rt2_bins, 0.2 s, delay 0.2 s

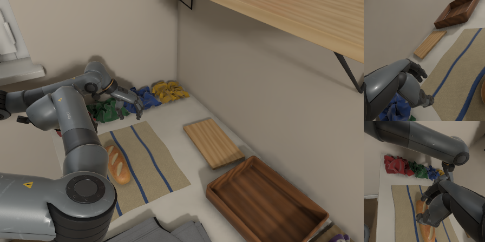R 336 132 156, 0 -1 -100, 56 83 -1, 35, tips 17 21 124, 26 73 125, 6 73 125, -15 73 121. L 531 280 93, 0 -1 -100, -97 24 0, 49, tips 17 -14 124, 27 -80 125, 6 -79 125, -15 -78 121. Camera 405 -538 740, 31 70 -64, 92 -38 3

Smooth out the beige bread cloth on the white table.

0 122 144 118 128 128 141 160 128 128 128 128 128 128 128 128 128 128 128 128 135 133 124 128 128 126 155 128 126 128 128 129 128 128 128 128 128 128 128
